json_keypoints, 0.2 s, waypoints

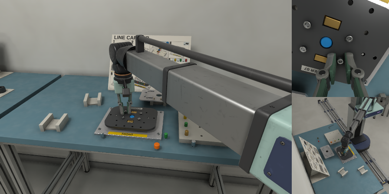R 552 -640 892, 0 0 -100, 93 36 0, 15. Base. Camera 385 -22 1279, 12 -88 -46, -99 -14 0
{"arm": {"points": [552.4, -639.7, 1012.2, 535.9, -645.8, 892.3, 568.3, -633.5, 892.2]}, "base": [0.0, 0.0, 0.000]}

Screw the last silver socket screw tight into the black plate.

{"arm": {"points": [552.3, -639.8, 1012.2, 542.3, -641.9, 892.2, 561.7, -637.3, 892.2]}, "base": [-0.2, 0.0, 0.000]}
